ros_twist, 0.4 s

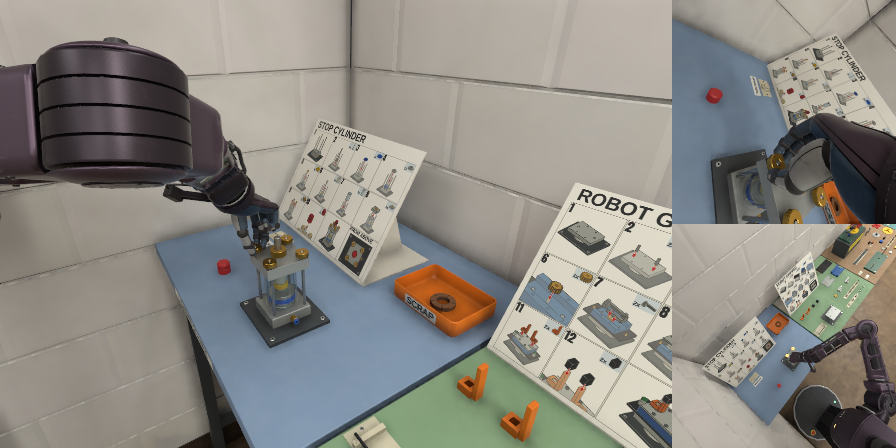R 468 -99 993, 6 -7 -100, 75 67 0, 13, tips 13 26 104, 20 53 105, 6 50 105, -8 34 52, -17 33 48. Base. Camera 275 -691 1328, 46 77 -44, 86 -52 -1

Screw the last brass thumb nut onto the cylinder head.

twist: {linear: {x: -0.001, y: 0.000, z: 0.001}, angular: {x: 0.00, y: 0.01, z: -1.04}}
gripper: {position: 0.000}
thumb: {thumb_x: 0.000, thumb_y: 0.003, thumb_z: -0.001}
index: {index_x: 0.000, index_y: 0.000, index_z: 0.000}
middle: {middle_x: -0.001, middle_y: -0.004, middle_z: 0.000}
ring: {ring_x: 0.000, ring_y: 0.000, ring_z: -0.007}
little: {little_x: 0.000, little_y: 0.000, little_z: -0.007}
cmd_vel: {linear: {x: 0.000, y: 0.000}, angular: {z: 0.000}}
